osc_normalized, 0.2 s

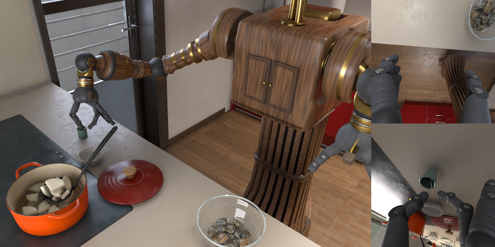R 581 -500 61, 32 23 -92, -92 30 -24, 16, tips 0 -18 145, 23 99 133, 0 16 147, -23 99 133. L 433 370 227, 0 0 -100, 0 -100 0, 126, tips 0 76 145, 23 -74 147, 0 -74 147, -23 -74 147. Camera 1070 485 718, -61 -58 -53, -69 72 0

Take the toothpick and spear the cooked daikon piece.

[0.007, -0.017, -0.005, 0.000, -0.001, -0.008, 0.88, 0.000, 0.012, 0.000, 0.000, 0.000, 0.000, 0.000, -0.014, 0.000, 0.000, 0.000, 0.000, 0.023, -0.010, 0.001, 0.000, 0.000, -0.004, -1.00, 0.000, 0.000, 0.000, 0.000, 0.000, 0.000, 0.000, 0.000, 0.000, 0.000, 0.000, 0.000]
